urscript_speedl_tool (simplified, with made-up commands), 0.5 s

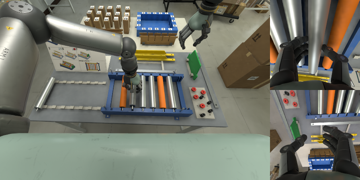R 283 359 484, 0 100 1, -100 0 0, 45, tips 0 -32 145, 23 31 146, 0 31 146, -23 31 146. L -12 583 345, 7 100 0, -100 7 3, 35, tips 0 27 144, 23 -25 146, 0 -25 147, -23 -25 147. Base. Head 0 60. Camera 677, 0 87 50, 100 0 0

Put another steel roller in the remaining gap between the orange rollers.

right: speedl(in_tool([0.000, 0.000, 0.000, 0.00, 0.00, 0.00]), a=5)
right: rq_move(163)
right: set_thumb([0.000, 0.000, 0.000])
right: set_index([0.000, 0.000, 0.000])
right: set_middle([0.000, 0.000, 0.000])
right: set_ring([0.000, 0.000, 0.000])
left: speedl(in_tool([0.003, 0.002, 0.022, 0.00, -0.02, 0.00]), a=5)
left: rq_move(215)
left: set_thumb([0.000, 0.000, 0.000])
left: set_index([0.000, 0.000, 0.000])
left: set_middle([0.000, 0.000, 0.000])
left: set_ring([0.000, 0.000, 0.000])
set_base([0.000, 0.000, 0.000])
set_head([0.00, 0.00])
